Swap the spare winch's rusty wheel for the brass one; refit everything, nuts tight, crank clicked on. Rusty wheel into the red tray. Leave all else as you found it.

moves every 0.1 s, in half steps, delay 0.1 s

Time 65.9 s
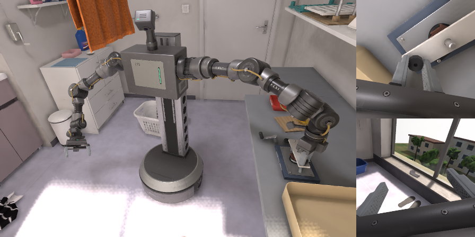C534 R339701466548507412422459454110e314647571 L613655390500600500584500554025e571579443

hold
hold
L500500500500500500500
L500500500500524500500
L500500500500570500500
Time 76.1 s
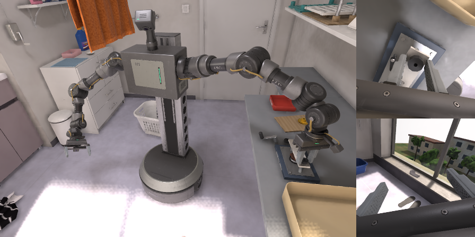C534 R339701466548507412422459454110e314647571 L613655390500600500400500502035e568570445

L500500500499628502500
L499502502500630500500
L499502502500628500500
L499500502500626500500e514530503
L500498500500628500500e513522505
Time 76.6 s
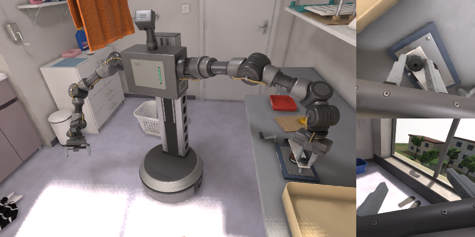C534 R339701466548507412422459454110e314647571 L613655390501600500452500588035e570576444

L500500500502628501500e507508504
L500500500502628501500e504500505
L499500502499628502500e500496500
L500498500499628502500e500498500
L500498500500620500500e502502501
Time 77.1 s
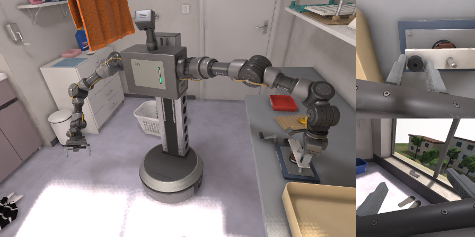C534 R339701466548507412422459454110e314647571 L613655390500600500551500586035e572579444

L498500499500584500500
L500500500500538500500
hold
hold
hold
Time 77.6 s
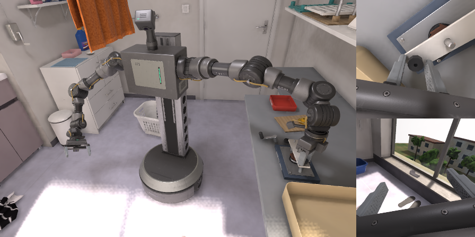C534 R339701466548507412422459454110e314647570 L613655390500600500585500553035e572580445

L500500500500500500465
hold
hold
hold
L500500500500474500500
L500500500500430500500
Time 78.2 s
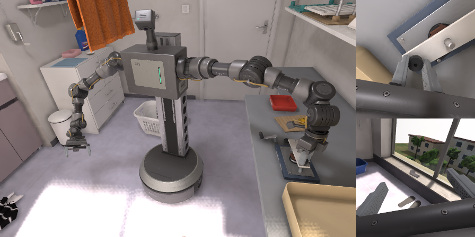C534 R339701466548507412422459454110e314647570 L613655390500600500585500553025e573580445

L500500500500392500500
L500500500500374500500
L500500500500370500500
L500500500500372500500
L500500500500372500500
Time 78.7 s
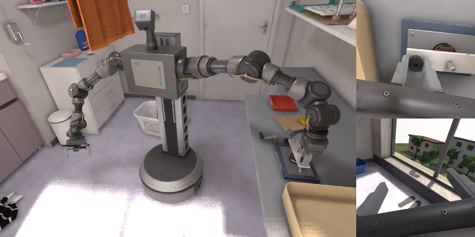C534 R339701466548507412422459454110e314647570 L613655390500600500522500598025e569574444

L500500500502372501500
L500500500502372501500
L500500500502372501500
L500500500500372500500
L500500500500372500500
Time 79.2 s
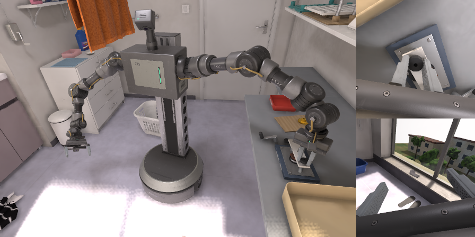C534 R339701466548507412422459454110e314647570 L613655390500600500426500568025e569569445

L500500500500370500500
L500500500500370500500
L500500500500372500500
L500500500500374500500
L500500500499372502500
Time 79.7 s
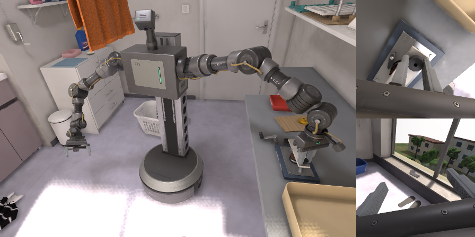C534 R339701466548507412422459454110e314647570 L613654390500600500405500470025e570568447

L500500500499370502500
L500500500499372502500
L500500500500372500500
L500500500500370500500
L500500500500370500500
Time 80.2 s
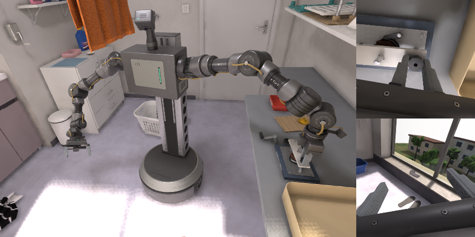C534 R339701466548507412422459454110e314647571 L613654390500600501478501403025e571572446

L500500500498372499500
L500500500498372499500
L500500500500372500500
L500500500500372500500e500514496
L500500500500370500500e502500501
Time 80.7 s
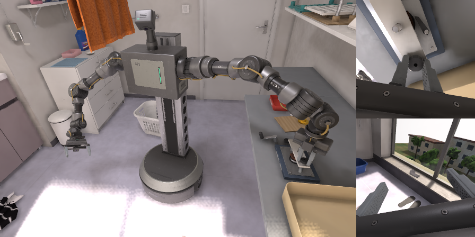C534 R339701466548507412422459454110e314647570 L613654390500600500573500432025e571578444

L500500500500370500500
L499500502500372500500e502500501
L499500502500372500500e501498503
L499500502500396500500
L501500503500440500500e499496502
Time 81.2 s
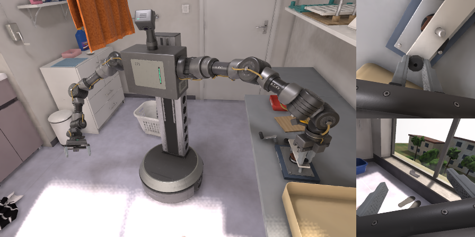C534 R339701466548507412422459454110e314647570 L613654390500600500596500529025e571578444

hold
hold
hold
L500500500501500498510
hold
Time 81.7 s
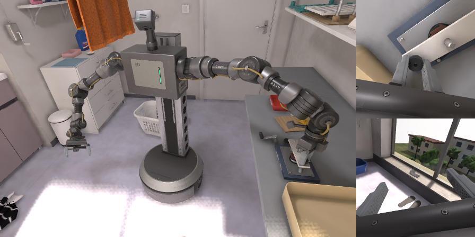C534 R339701466548507412422459454110e314647571 L613654390500600500585501553025e571578444

hold
hold
L500500500500508500500
L500500500500548500500
L500500500500592500500
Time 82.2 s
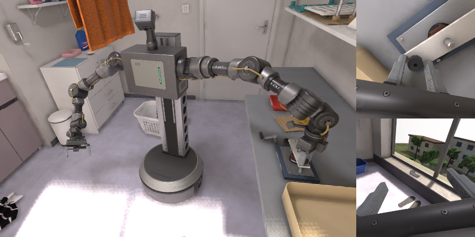C534 R339701466548507412422459454110e314647571 L613654390500600500586500551035e571578444

L499498502500620500500
L499498502500628500500
L500498500500628500500
L500500500500628500500
L500500500500628500500
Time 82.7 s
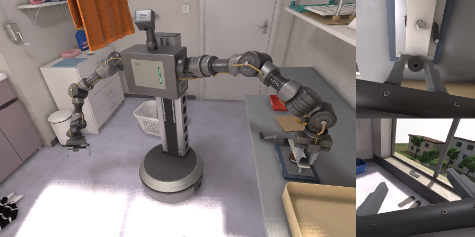C534 R339701466548507412422459454110e314647571 L613654390500600500591500458035e572573446

L500500500500628500500
L500498500500628500500
L500498500500628500500
L500500500500628500500
L502500501500628500500
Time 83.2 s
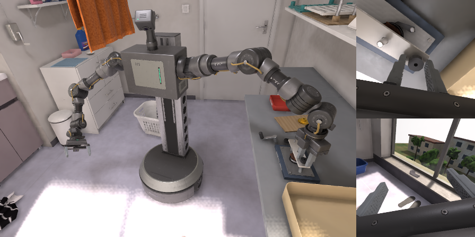C534 R339701466548507412422459454110e314647571 L613654390500600500509500400035e570569447

L500500500500628500500
L500500500499626502500
L500500500499628502500
L500500500500628500500
L500500500500628500500
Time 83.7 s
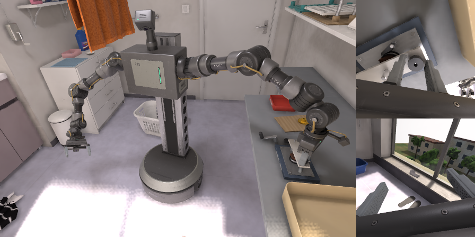C534 R339701466548507412422459454110e314647571 L613654390500600500418500443035e569568446

L500500500500628500500
L500500500500628500500
L500500500500628500500e506528494
L500498500499628502500
L501500503499628502500
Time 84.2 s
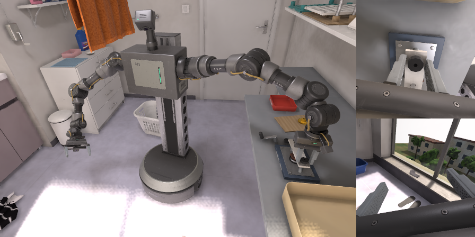C534 R339701466548507412422459454110e314647571 L613654390501600500410501543035e568572444

L499500502499626502500
L499500502500626500500e514528503
L500500500500626500500e512518504
L500500500500628500500e505506503
L500500500500628500500e502502501
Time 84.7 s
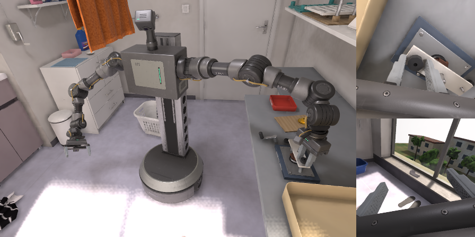C534 R339701466548507412422459454110e314647571 L613654390500600500491500600035e572579444

L498500499500630500500e500500500
L498500499500628500500e500500500
L500500500500620500500e502502501
L500500500500582500500
hold
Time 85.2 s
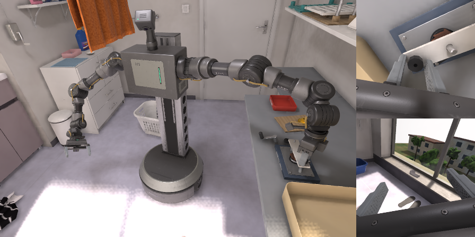C534 R339701466548507412422459454110e314647571 L613655390500600500580500560035e572579444

L500500500500508500500
hold
hold
L499498502500500500465
hold
hold
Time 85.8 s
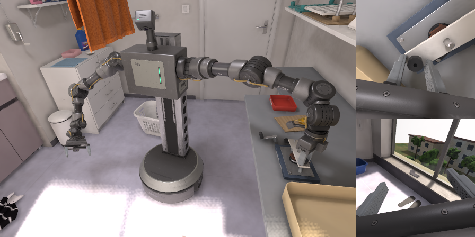C534 R339701466548507412422459454110e314647571 L613654390500600500585500553035e572580444

L500500500
hold
hold
L500500500500474500500
L500500500500430500500
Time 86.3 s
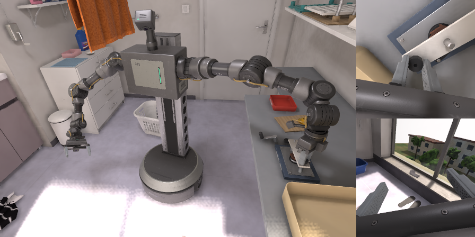C534 R339701466548507412422459454110e314647571 L613654390500600500585500553025e572580444

L500500500500390500500
L500500500502374501500
L502500501502372501500
L502500501500374500500
L502500501500372500500
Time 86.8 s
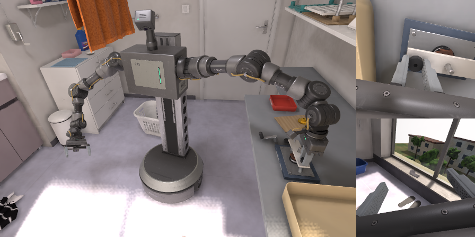C534 R339701466548507412422459454110e314647571 L613654390500600500512500599025e569574444

L502500501500372500500
L502500501502372501500
L502500501500370500500
L502500501500372500500
L502500501500372500500
